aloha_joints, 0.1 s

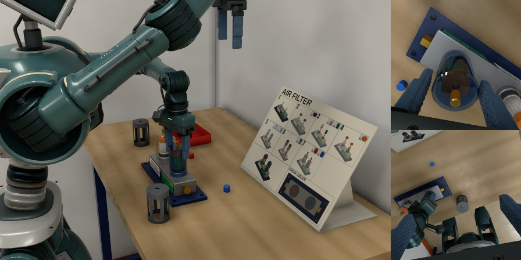R joints 124 5 -86 52 -66 115 -126, 479 -27 477, 0 0 -100, 0 -100 0, 110. L joints 82 41 -89 120 -97 90 109, 372 127 129, 0 0 -100, -50 86 0, 61. Torso joints 452. Base. Camera 156 -1096 674, 20 91 -36, 98 -22 -1
[1.430, 0.713, -1.551, 2.091, -1.699, 1.565, 1.906, 0.55, 2.158, 0.079, -1.496, 0.908, -1.149, 2.008, -2.195, 1.00, 0.452, 0.000, 0.000, 0.000]

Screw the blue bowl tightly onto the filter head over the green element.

[1.412, 0.712, -1.531, 2.090, -1.705, 1.579, 2.241, 0.55, 2.158, 0.080, -1.496, 0.908, -1.150, 2.008, -2.195, 1.00, 0.452, 0.000, 0.000, 0.000]
